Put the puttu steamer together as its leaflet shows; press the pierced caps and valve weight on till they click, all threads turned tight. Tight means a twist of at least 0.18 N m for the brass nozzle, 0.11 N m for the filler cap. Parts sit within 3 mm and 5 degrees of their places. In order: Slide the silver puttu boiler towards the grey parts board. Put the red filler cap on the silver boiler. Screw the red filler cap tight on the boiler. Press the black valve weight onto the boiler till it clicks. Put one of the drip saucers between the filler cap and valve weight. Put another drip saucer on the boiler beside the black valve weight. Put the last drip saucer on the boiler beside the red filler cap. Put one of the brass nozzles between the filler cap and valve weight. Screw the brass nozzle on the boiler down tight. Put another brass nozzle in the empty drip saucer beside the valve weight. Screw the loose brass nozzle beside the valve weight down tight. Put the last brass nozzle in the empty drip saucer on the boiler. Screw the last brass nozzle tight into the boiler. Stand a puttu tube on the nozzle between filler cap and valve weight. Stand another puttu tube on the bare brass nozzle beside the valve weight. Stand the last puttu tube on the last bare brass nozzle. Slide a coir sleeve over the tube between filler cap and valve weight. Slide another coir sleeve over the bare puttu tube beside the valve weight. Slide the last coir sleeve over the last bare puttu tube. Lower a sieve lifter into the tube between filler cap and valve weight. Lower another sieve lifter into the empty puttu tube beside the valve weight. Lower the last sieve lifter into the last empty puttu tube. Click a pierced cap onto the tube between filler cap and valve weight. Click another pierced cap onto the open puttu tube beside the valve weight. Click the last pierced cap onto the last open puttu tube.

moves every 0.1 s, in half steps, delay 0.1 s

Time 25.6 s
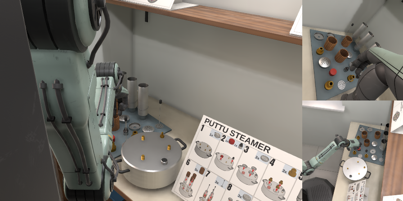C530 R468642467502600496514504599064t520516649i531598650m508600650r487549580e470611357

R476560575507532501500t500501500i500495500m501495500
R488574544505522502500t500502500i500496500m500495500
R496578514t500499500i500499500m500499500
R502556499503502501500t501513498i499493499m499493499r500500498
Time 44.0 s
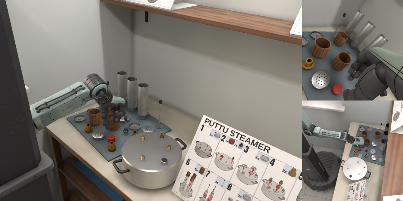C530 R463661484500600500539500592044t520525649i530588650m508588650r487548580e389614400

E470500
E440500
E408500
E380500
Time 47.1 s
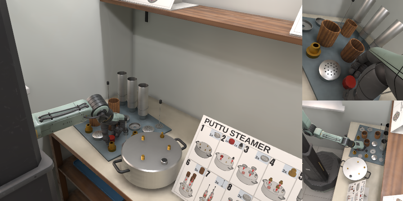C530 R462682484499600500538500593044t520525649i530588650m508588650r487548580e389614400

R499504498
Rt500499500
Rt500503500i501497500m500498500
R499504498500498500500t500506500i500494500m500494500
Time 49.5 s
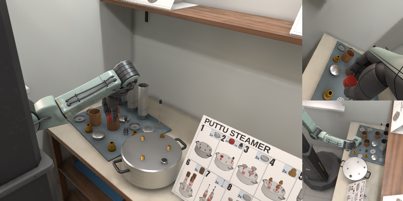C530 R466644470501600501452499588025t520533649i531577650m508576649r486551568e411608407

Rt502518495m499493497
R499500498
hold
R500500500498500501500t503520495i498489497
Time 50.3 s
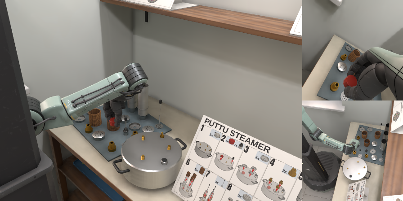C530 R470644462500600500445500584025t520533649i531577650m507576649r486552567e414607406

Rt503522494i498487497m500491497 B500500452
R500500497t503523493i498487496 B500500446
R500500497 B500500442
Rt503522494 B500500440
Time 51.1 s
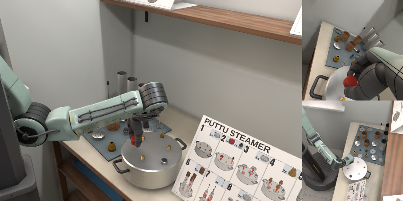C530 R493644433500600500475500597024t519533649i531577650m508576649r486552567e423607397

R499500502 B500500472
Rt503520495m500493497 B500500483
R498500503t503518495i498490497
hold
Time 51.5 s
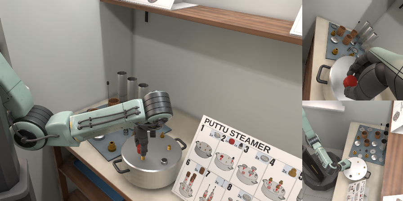C530 R498644423500600500484500599025t519533649i531577650m508576649r486552567e425607394

Rt503517495m500494497
hold
Rt502518495m500493497
Rt502521494i498488496m500492497
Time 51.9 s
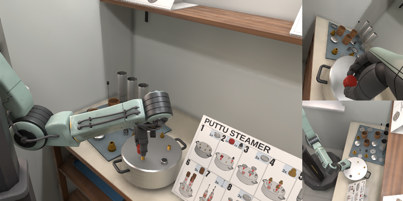C530 R498644423500600500484500599025t520533649i531577650m508576649r486552567e424607394

Rt503525493i498486496m499490497
Rm499490496
hold
Rt503523493i498487496
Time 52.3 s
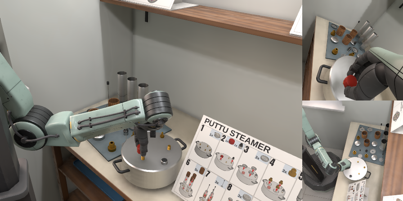C530 R498644423500600500484500599024t520533648i531577650m508576649r486552567e424607394

R509500500501496498500t503521494m500491497
R536500505500482496500t503520494i498488496m500492497
R561502507500468496500t503519495
R565506507499464497500i498489497
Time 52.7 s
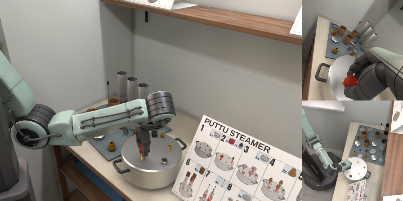C530 R501644424502600501478500598024t520533649i531577650m508576649r486552567e429605394

R561508507499464497500
R552512506499466497500
R535526504497476501500t502518495m500493497
R521538503497484505500
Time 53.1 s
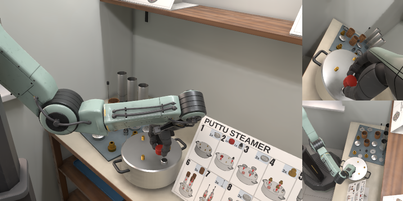C530 R515647425502600501452500588025t520533649i531577650m508576649r486552567e447593397

R510528503498490503500
hold
R498500499
hold
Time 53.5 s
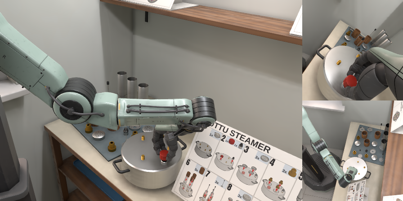C530 R518653426499600500445500583025t520533649i531577650m508576649r486552567e454587398

hold
hold
R501506498505500499500
R501510498509500496500
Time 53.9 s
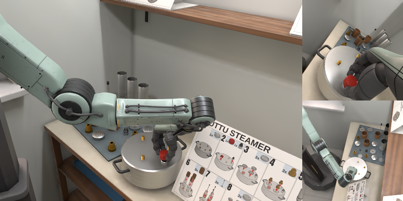C530 R518652426500600500445500584025t520533649i531577650m508576649r486552567e453587398

R500514500506500497500
R498516499
R498514499
R500512500
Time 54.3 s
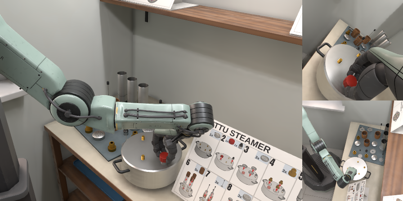C530 R518655426502600504445498584025t520533649i531577650m508576649r486552567e453588397

R502512501
R500510500500506500500
R497506501500530500500
R497504501501556498500
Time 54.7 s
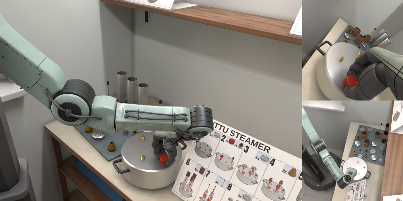C530 R518658426502600504447498584025t519533648i531577650m508576649r486552567e453588397

R497504501501570498500t503520495i498488497m500491497
R497506501500578500500
R499506502500584500500
R499504502501582498500
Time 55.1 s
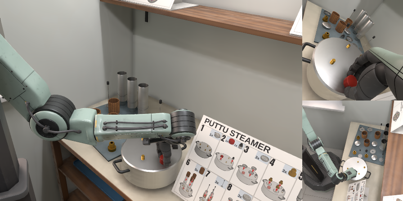C530 R518658426503600503486498599025t519533648i531577650m508576649r486552567e437600394

R497504501501578498500t504518496i498490497m499493497
R499504502501576498500t504517496i498491497
R499504502501570498500t505515496i498492497m500494497
R499504502499564497500t504515497m500495498
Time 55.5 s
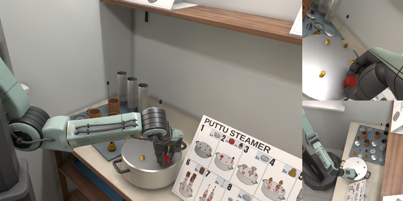C530 R518658426504600500551498586025t519532649i531576650m507575649r486552567e419609395

R499504502498562499500
R498504503500560500500t504520495i498489497m500492497
R498504503501558498500t504523494i498488497
R499502502499558497500
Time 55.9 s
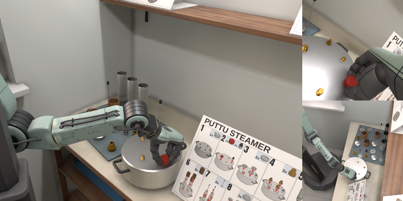C530 R518658426503600498585498552025t519532649i530576650m508576649r486552567e408612397

R501502503498556499500t504522494
R500504504498556499500t504520495i499489497
R501502503498558499500t504518495i499490497m500493497
R501502503500558500500t505517496i499491497
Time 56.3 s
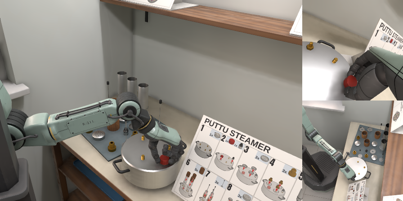C530 R518658426502600496599498512025t519532649i531576650m508576649r486552567e404613399

R501502503500558500500t504516496m500494497
R501502503498560499500
R502502504498564499500i498492498
R502502504498568499500t505518495i498491497m499493497
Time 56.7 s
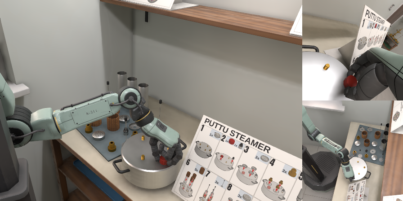C530 R518658425501600496596498473025t519532649i531576650m508576649r486552567e407612403

R502502504498572499500t505520495i498490497m499492497
R502502504500578500500m500491497
R503502502499582502500t505523494i498488497m500490496
R503502502499582502500
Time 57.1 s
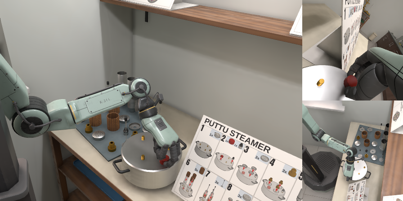C530 R518658426499600496564498423025t519533649i531576650m508576649r486552567e418608411

R505502503499582502500
R503500502499570502500t505520494m500491496
R503500502499536502500t506519495i498489497
Rt505518496i498490497m500492497
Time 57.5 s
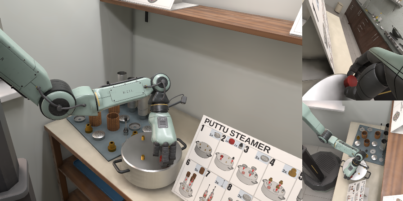C530 R518658426496600498510498401024t519533649i531577650m508576649r486552567e435597420

R503500502500502500500t506517496
Rt505517496i499490497
hold
Rt503510498i499494498m500495498
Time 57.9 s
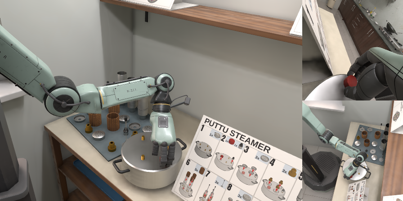C530 R518658426496600497505498400025t520533649i530577650m508576649r486552567e437596420

R503500502500498500500t500502500i499499500m500499500
Rt500499500i499501500m500501500
hold
R503502502501490498500t500499500i500501500m500501500
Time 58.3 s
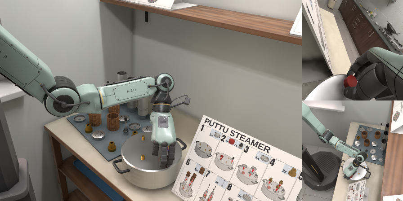C530 R518658426496600497506498400027t519531649i530578650m508577650r486552567e437596420

R502502501504464498500i500501500m500501500
R497500501505442496500t500496500i500504500m500503500
R496498500506434494500i500506500m500505500r500498505
R496498500505428496500m501506500r500497507
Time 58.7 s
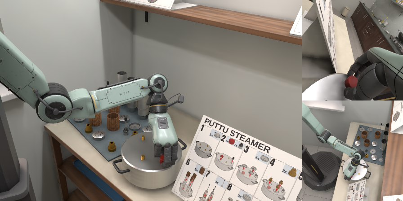C530 R518659426497600499524499403030t519530649i530579650m508579650r486552567e429602417

R498500499501424498500t501500500m500503500r500497508
R501502498501426498500r500499507
R501502498501430498500t500501500m500499500r500500505
R498500499501432498500r500500504
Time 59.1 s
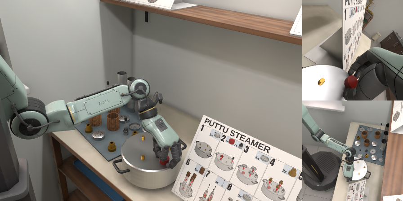C530 R518658426499600500576501435038t520528649i530585650m508585650r487548576e414610408

R498500499501434498500
R498500499501438498500
R498500499501442498500
R501500498503444499500
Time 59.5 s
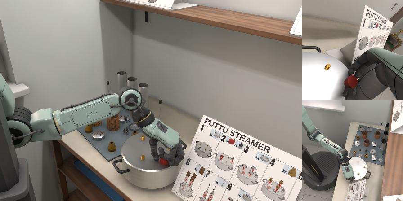C530 R518658426500600499598500481037t519528649i530585650m508584650r487548580e406612402

R501500498502444501500
R499500497502444501500
R498500499502444501500
R500500500502444501500
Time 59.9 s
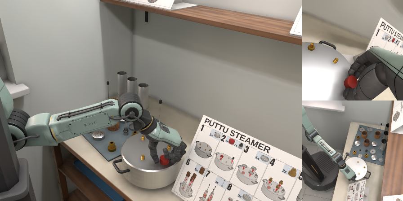C530 R518658426500600499597500524037t519528649i530585650m508584650r487548580e406613398

R501500498500442500500
R501500498502440501500
R500500500502438501500
R501500498502436501500
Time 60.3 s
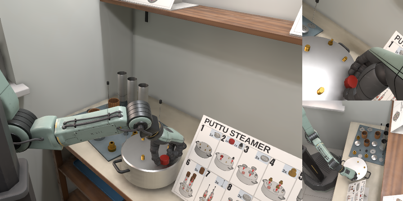C530 R518658426500600499577500564037t519528649i530585650m508584650r487548580e412611396

R501500498502430501500i501499500
R500500500501426503500
R500500500499424502500
R501500498499420502500
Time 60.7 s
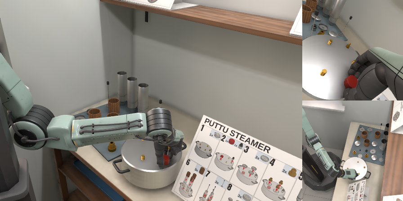C530 R518658426501600500533500594037t519528649i531584650m508584650r487548580e426606395

R501498498501416503500
R500498500501420503500
R500498500499426502500
R499498502499436502500
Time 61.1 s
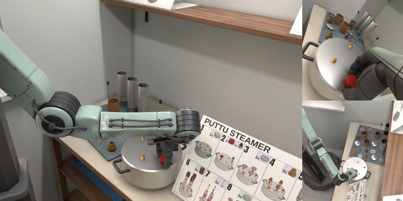C530 R518659426501600501479500598037t519528649i531584650m508584650r487548580e445594395

R498496499499464502500
R498498499
hold
hold
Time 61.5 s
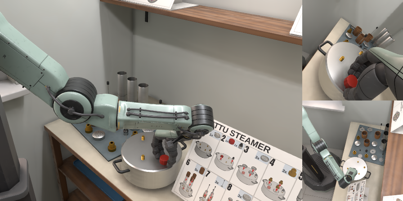C530 R518659426500600501445500584037t519528649i531584650m508584650r487548580e454586398

Rt500504500i500496500m500498500
R502500501499498502500t500506500i500494500m500495500
Rt500506500i500494500
R500500500500506500500t500505500i500496500m500495500
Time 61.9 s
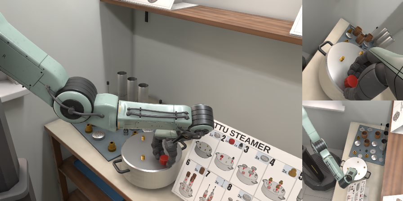C530 R518658426500600500445500583031t519531649i531581650m508582650r487548580e455586398

R497500501500532500500t500504499i499497499m500499500
R497500501500558500500t501510497i499494498m500497498r500501497
R497500501500570500500t502517495i498491497m500495497r500500496
R498500499499578497500t503521494i498490497m500493497
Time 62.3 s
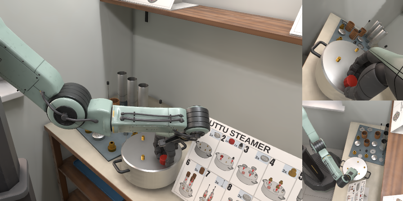C530 R518658426499600500465500594027t519532649i531578650m508578650r487548579e448592396

R499498502499584497500t503521494i498489497m499493498r500500497
R499498502501582498500r500500497
R499498502501578498500t503521494r500500497
R499498502501576498500r500501497
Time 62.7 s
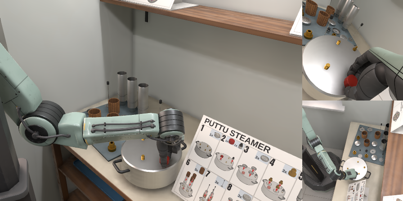C530 R518659425499600500525501597025t519534649i531578650m508577649r487549574e430604394

R499498502501574498500r500501497
R501498503499568497500
R501498503498564499500t504521494r500501497
R501498503498562499500
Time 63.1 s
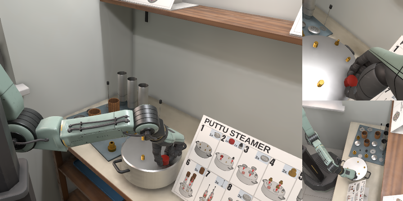C530 R518659425499600500573500569025t518534649i531577650m507577649r487549571e414610396

R501498503499560497500
R501498503499558497500r500501498
R501498503498558499500
R501498503498558499500
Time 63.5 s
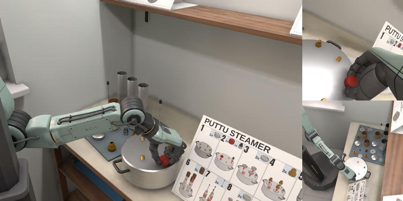C530 R518659426500600500596500529025t518534649i531577650m507577649r486550568e406613398

R501498503498558499500
R501498503500558500500
R501498503500558500500
R501498503498560499500
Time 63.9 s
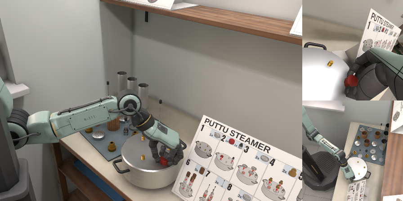C530 R518659426499600500599501485025t518534649i531578650m507577649r486551567e405613401

R502498501498564499500
R502498501498566499500
R503498502499572502500
R503498502499576502500
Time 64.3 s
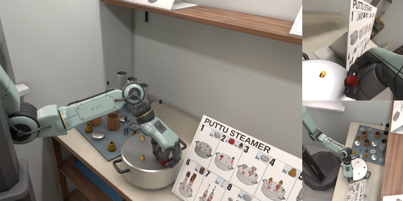C530 R517659426501600500581500441025t519534649i531578650m507577649r486551567e411611406

R503498502497578501500
R503498502499580502500
R502498501499582502500
R502496501499564502500
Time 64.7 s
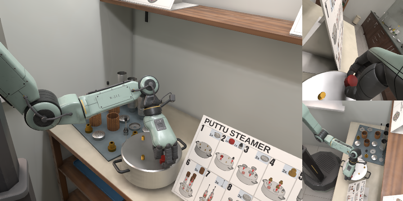C530 R518659426500600500534500406025t518534648i531578650m507577649r486551567e426604415

R502496501499530502500
hold
hold
R502496501500498500500t503515496i499491498m500495498
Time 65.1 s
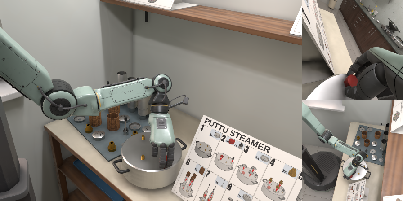C530 R518659426500600500505500400025t518534648i531578650m507578649r486551567e434598419

Rt501505499i500497499m500498499
Rt499500500i500501500m500501500
R502498501500496500500t500499500
R500498500500468500500t500499500m500501500
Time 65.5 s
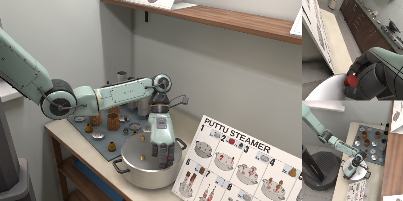C530 R518659426500600500506500400026t518533649i531579650m507579649r486551567e434598419

R500500500500434500500i500501500
R498500499500422500500t500497500i500503500m500502500
R497498498500422500500t500495500i500505500m500505500r500499504
R498500499501422498500t501495500m501506500r500498507
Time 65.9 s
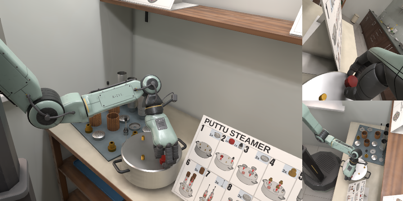C530 R518659426499600500545500411030t518531649i531580650m507581650r486551567e423605414

R500502500501424498500t501498500m501503500r500498509
R498502499500430500500m501500500r500499507
R498502499501434498500r500499505
R498502499503436499500r500500503
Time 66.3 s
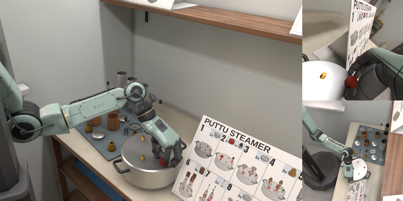C530 R518658426499600499586500450038t519527649i531584650m508585650r487549576e411611406

R499502497502440501500r500500502
R499500497501444498500
R498500499503444499500
R498502499502444501500
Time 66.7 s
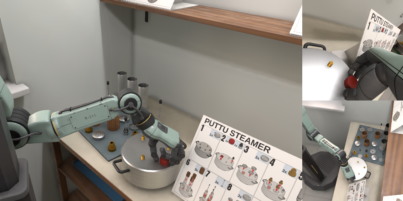C530 R518658426500600499600500495038t519528649i531584650m508584650r487549579e405613400

R501502498502444501500
R501502498502444501500
R501500498502442501500
R500500500502442501500
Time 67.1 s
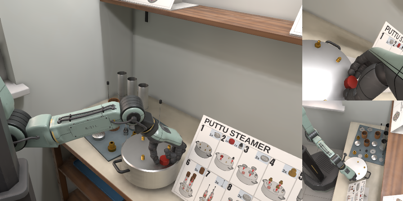C530 R518659426500600499593500538038t519528649i531584650m508584650r487549579e407612398

R498502499502440501500
R499500497502438501500
R501500498501434503500
R500500500499428502500
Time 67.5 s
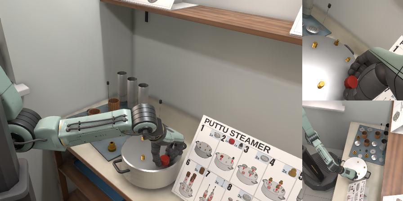C530 R518659426501600500566500575038t519528649i531584650m508584650r487549579e416610396

R500500500501426503500
R500500500501422503500
R500498500501418503500
R500498500501418503500
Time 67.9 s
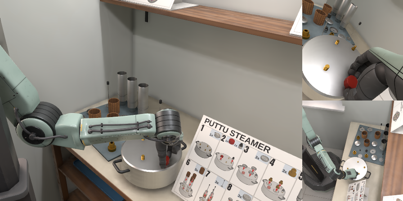C530 R518659426501600500514500599038t519528649i531584650m508584650r487549579e432603394

R500498500499422502500
R498500499499426502500
R498498499498444503500
R498498499498474503500
